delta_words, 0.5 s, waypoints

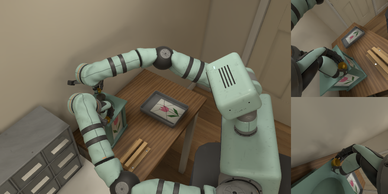R -204 793 799, 0 100 0, 15 0 99, 22, tips 13 21 105, 21 57 106, 5 55 106. L -151 793 638, 0 100 0, -42 0 -91, 22, tips 12 -22 105, 20 -56 105, 5 -57 105. Base. Camera 990, 0 72 69, 100 0 0

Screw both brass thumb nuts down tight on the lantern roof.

R right 1 ccw 54 open 14t500494500i499508499m500510499 L near 2 ccw 54 open 12t500506500i500493500m500493500 B500500500
